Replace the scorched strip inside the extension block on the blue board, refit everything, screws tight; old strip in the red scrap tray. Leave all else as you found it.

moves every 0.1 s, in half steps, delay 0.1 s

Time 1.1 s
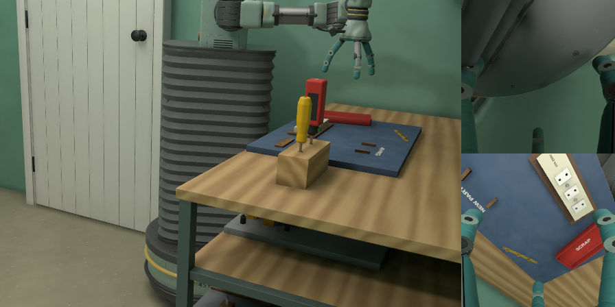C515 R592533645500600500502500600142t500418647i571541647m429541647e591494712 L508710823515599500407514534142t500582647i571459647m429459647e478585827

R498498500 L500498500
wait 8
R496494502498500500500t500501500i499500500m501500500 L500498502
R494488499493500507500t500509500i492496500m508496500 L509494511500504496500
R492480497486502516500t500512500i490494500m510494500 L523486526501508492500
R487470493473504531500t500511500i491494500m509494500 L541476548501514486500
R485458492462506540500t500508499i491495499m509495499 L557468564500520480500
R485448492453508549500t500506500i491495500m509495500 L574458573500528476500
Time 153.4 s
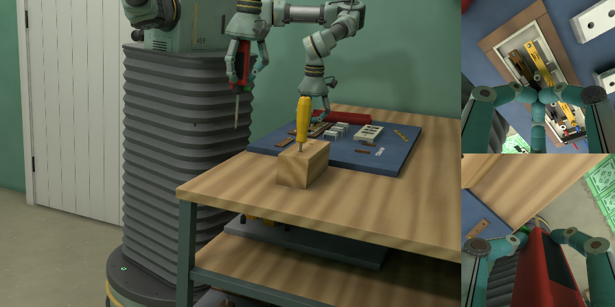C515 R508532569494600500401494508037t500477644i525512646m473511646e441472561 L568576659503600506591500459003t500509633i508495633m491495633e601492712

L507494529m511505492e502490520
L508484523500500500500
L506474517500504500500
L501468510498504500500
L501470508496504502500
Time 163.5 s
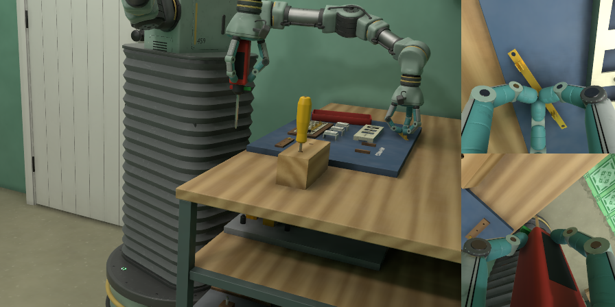C515 R508532569494600500401494508037t500477644i524512646m473511646e441472561 L639578649500600500400500504003t500510633i509495633m492495633e599496704

L496454502
L496464502
L488478503502492500500
L478490504504478498500
L463496508504460496500
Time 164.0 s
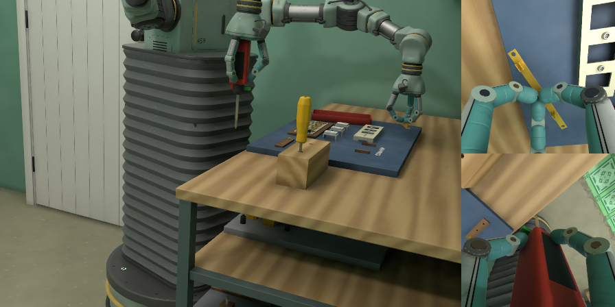C515 R508532569494600500401494508037t500477644i524512646m473511646e441472561 L639570649500600500400500503003t500510633i509495633m492495633e599491705

L449498511506446495500
L437496515506434495500
L433496513508426495500
L431498513508422495500
L431498513508422495500
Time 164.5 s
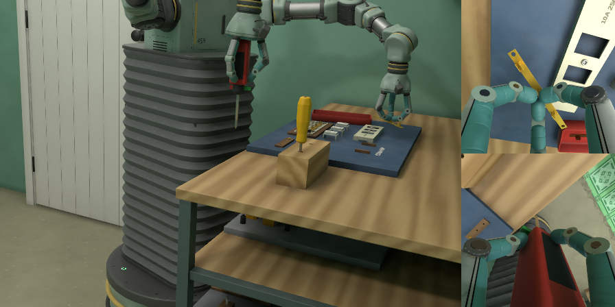C515 R508531569494600500401494508037t500477644i524512646m473511646e441472561 L628570651503600505408504462003t500510633i509495633m492495633e600487710

L429498513506422495500
L429498513506422495500
L429496513508420495500
L431496513508420495500
L431496513508420495500
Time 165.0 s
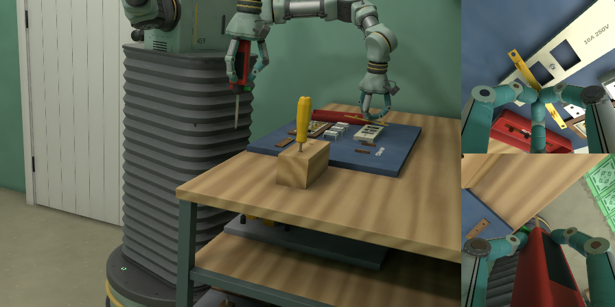C515 R508532569494600500401494508037t500477644i524512646m473511646e441472561 L612570654501599512447511416003t500510633i509495633m492495633e600485712

L431498515508422495500
L431498515508422495500e499502494
L431498515507422493500
L431496513507422493500
L431498513508422495500
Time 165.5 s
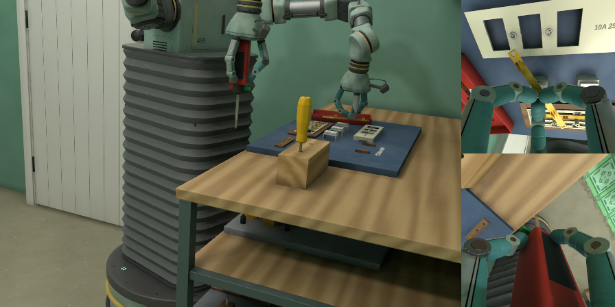C515 R508531569494600500401494508037t500477644i524512646m473511646e441472561 L596570657497599517506517402003t500510633i509495633m492495633e600485713

L433498515508420495500
Rt499524488i465482477 L433498515508420495500
L431498515508422495500
L431498513508424495500
L437498513506428495500
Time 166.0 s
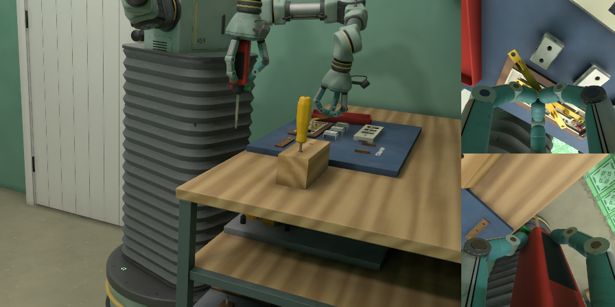C515 R508532569494600500401494508037t500477644i525512646m473511646e441472561 L582569659491598519558520421003t500510633i509495633m492495633e601488714

L447500512506436495500
L463508510504454498500
L477514506502474498500
hold
L496504502500496500500
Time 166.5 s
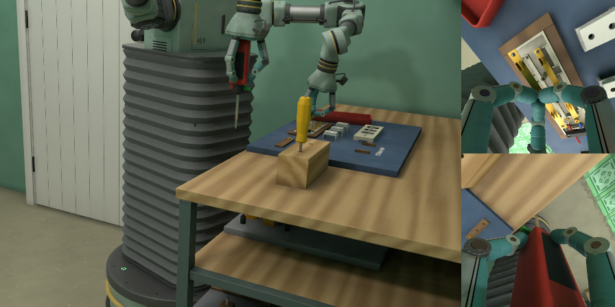C515 R508532569494600500401494508037t500477644i525512646m473511646e441472561 L570571662485597517589521459003t500510633i509495633m492495633e601493715

hold
L498498502
hold
L498498502
L498502502
L498508502500502498500
L498512504
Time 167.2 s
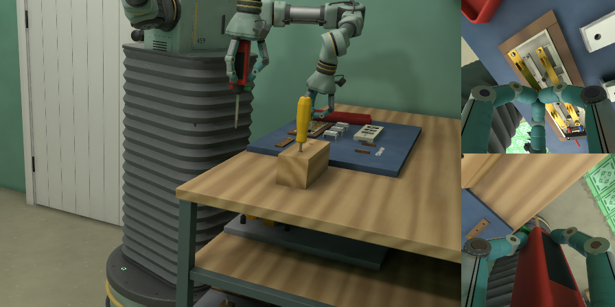C515 R508532569494600500401494508037t500477644i525512646m473511646e441472561 L569572662485597517590521461003t500510633i509495633m492495633e601494715

L498512504i489506490m511506491
L498508504500496498500
L498506502498492498500
L498504502495494490500
L496504502494498484500
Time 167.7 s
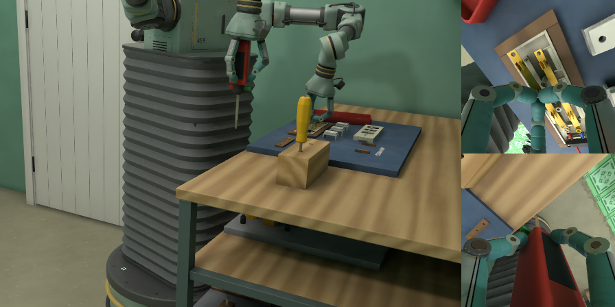C515 R508532569494600500401494508037t500477644i525512646m473511646e441472561 L569575662486598517590519462003t500510633i509495633m492495633e601495715

L496502502494500483500
L494500501496502484500
L494500497497502486500
L493500493497504488500
L493500493497504492500
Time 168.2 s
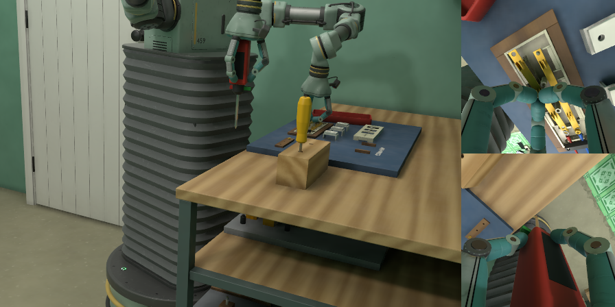C515 R508532569494600500401494508037t500477644i525512646m473511646e441472561 L569576662497599513592507462003t500510633i509495633m492495633e601495713

L493500493497504494500
L495498494498502496500
hold
hold
hold
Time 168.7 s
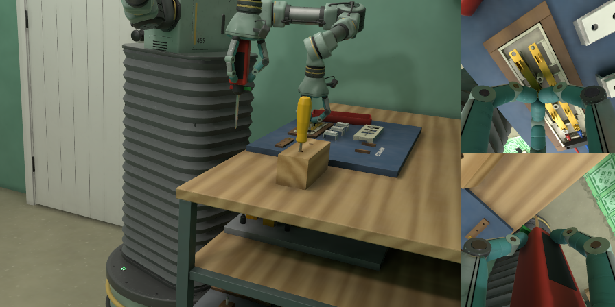C515 R508532569494600500401494508037t500477644i525512646m473511646e441472561 L568576660502599511592502460003t500510633i509495633m492495633e600494711

hold
hold
L500500502
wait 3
L498498498497502494500
L496500496495502492500
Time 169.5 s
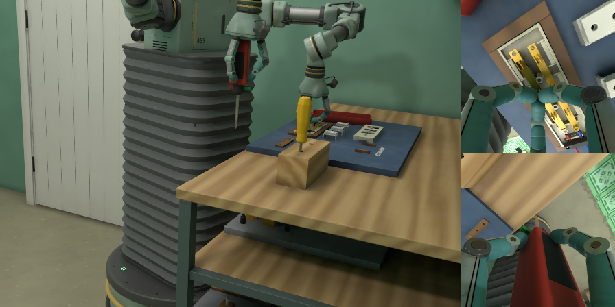C515 R508532569494600500401494508037t500477644i525512646m473511646e441472561 L568576660502599511591502460003t500510633i509495633m492495633e600494711

L496502496491502495500
L498504500492500499500t500494496i491505493m508505494
L500504502492500501500t500498499i497502498m503502499
Lt500501500i501500500m499500500
Lt500502500i502499500m498499500
